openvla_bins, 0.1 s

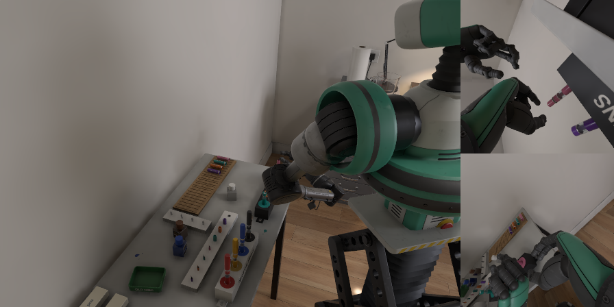R 282 0 1369, -71 59 -38, -51 -8 85, 26, tips 15 26 124, 24 67 125, 6 67 125, -10 40 66, -21 39 59. L 193 11 1301, -91 -41 -9, -19 60 -78, 11, tips 15 -29 124, 15 -66 125, 6 -43 74, -10 -40 66, -21 -39 59. Base. Camera 840, 0 -84 -54

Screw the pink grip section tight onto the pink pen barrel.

128 128 128 128 128 128 70 128 128 128 128 128 128 128 128 128 128 128 128 128 128 128 128 126 127 140 130 110 30 128 128 128 128 128 128 128 128 128 128 128 128 128 128 128 128 128 128
